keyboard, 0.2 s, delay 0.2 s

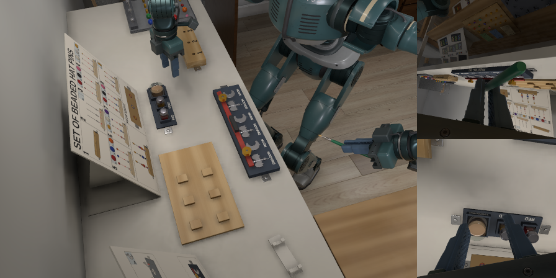R -139 727 868, 0 100 0, 59 0 -81, 46. L 336 746 569, -69 58 44, -55 -1 -84, 7. Base. Camera 843, -2 78 63, 100 3 0

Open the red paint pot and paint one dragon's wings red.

R> a3 f4 s24 e22 x6 L> x7
